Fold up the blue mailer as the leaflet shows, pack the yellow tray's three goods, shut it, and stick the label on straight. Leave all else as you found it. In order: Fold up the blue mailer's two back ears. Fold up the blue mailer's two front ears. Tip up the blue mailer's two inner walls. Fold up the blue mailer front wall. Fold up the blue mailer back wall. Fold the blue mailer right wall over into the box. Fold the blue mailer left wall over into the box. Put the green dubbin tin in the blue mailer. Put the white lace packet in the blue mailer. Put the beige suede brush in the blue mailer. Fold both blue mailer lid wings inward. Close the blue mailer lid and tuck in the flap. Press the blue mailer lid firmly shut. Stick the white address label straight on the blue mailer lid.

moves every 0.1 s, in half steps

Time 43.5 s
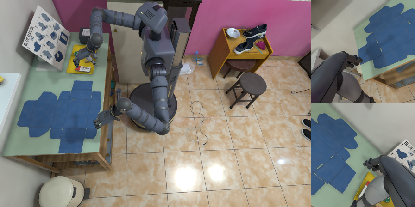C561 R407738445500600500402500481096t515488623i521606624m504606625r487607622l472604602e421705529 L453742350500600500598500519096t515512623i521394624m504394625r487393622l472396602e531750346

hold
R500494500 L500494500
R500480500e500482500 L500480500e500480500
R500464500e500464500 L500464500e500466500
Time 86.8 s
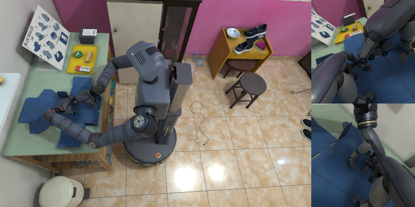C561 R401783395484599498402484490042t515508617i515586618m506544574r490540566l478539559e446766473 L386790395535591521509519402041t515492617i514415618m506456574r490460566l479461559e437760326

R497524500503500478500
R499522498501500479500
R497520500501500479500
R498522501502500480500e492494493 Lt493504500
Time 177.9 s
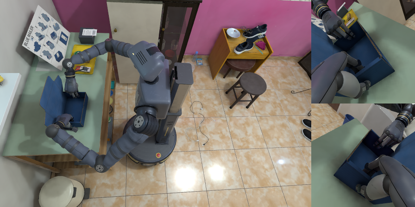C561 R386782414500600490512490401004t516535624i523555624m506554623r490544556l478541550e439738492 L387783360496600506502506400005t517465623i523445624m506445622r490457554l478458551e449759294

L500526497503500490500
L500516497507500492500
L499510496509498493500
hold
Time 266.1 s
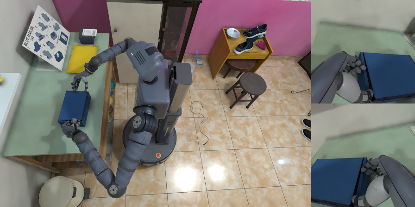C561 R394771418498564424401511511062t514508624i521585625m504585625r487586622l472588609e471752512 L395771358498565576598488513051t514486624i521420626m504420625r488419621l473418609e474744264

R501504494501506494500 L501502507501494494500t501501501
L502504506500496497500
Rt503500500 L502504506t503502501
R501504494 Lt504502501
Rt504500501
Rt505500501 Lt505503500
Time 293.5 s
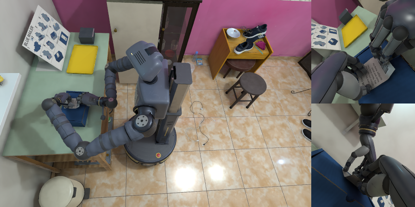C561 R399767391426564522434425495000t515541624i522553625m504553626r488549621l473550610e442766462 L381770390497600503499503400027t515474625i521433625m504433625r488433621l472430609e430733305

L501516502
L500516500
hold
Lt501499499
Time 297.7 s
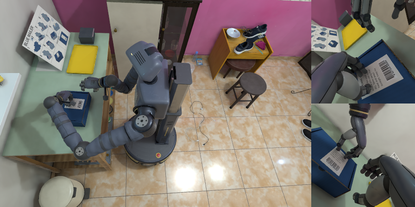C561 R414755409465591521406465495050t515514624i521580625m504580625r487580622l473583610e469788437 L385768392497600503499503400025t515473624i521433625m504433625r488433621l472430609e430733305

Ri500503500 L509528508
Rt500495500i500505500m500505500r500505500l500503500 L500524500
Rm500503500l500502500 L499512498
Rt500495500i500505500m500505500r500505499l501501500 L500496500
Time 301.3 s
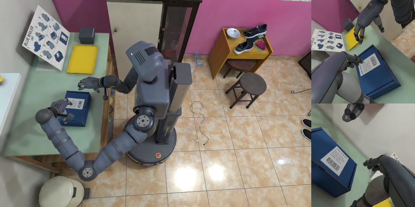C561 R414755409465591521406465495096t515488623i521606624m504606625r487607622l472604602e469788437 L396741360497600503499503400096t515511623i521397625m504395625r488394622l472399604e443722281

hold
L502500499
hold
hold
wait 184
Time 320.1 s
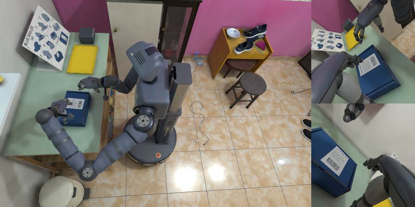C561 R414755409465591521406465495096t515488623i521606624m504606625r487607622l472604602e469788437 L396741360497600503499503400096t515512623i521394624m504394626r488394622l472396602e443722281

R487500526e490498526
R475500553e489500544
R471500564e491498553
R473500562e493496556
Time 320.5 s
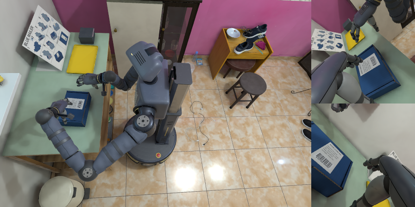C561 R410756418466592521406466495096t515488623i521606624m504606625r487607622l472604602e468788445 L396741360497600503499503400096t515512623i521394624m504394626r488394622l472396602e443722280

R472498561
R473498557
R485500535
hold
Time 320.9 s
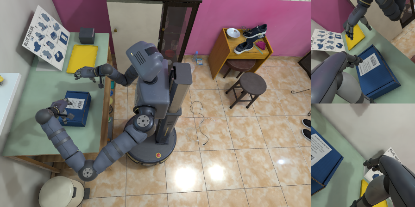C561 R405755429465592521406466495096t515488623i521606624m504606625r487607622l472604602e468787453 L396741360497600503499503400096t515512623i521394624m504394626r488394622l472396602e443722280

hold
R500498500
hold
hold
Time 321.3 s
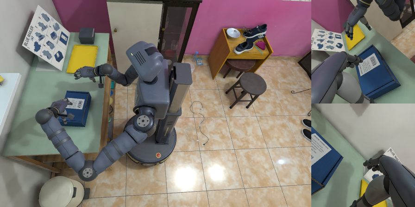C561 R405755429465591521406465495096t515488623i521606624m504606625r487607622l472604602e468787453 L396741360497600503499503400096t515512623i521394624m504394626r488394622l472396602e443722280

hold
hold
hold
hold
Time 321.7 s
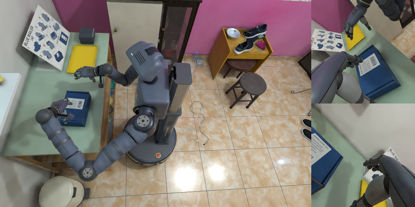C561 R405755429465591521406465495096t515488623i521606624m504606625r487607622l472604602e468787454 L396741360497600503499503400096t515512623i521394624m504394626r488394622l472396602e443722281

hold
hold
L500500500
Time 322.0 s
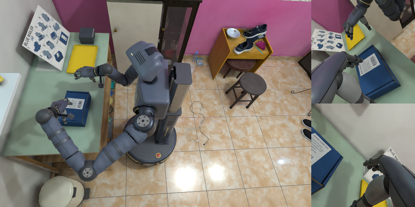C561 R405755429465591521406465495096t515488623i521606624m504606625r487607622l472604602e468787454 L396741360497600503499503400096t515512623i521394624m504394626r488394622l472396602e443722280

hold
hold
hold
hold
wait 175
done
